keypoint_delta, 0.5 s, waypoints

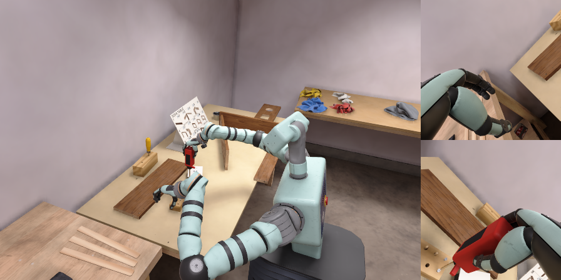R -78 833 1367, -9 100 2, -92 -9 39, 38, tips 13 16 105, 17 68 106, 3 65 106. L -149 775 906, -24 97 10, 89 26 -38, 48, tips 13 -9 104, 18 -70 105, 3 -70 106. Base. Camera 1787, 2 47 88, 100 -4 0

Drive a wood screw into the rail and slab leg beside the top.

R500508500488498506515501495t501525493i501497500m500486496 L500500500t501500500i500500500m500500500 B500500500
